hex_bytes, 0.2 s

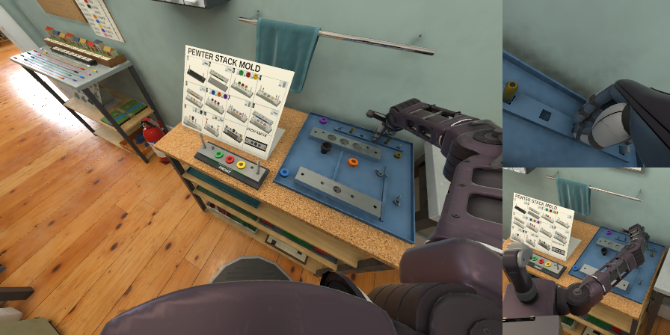R 499 483 485, 0 100 0, 67 0 74, 1, tips 12 32 105, 21 47 105, 5 43 105, -8 35 50, -18 34 45. Base. Camera 511, 0 82 57, 100 0 0

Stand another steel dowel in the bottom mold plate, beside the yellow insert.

8057FC800800800800FFF800800800800800800800800800800800800800800800800800800
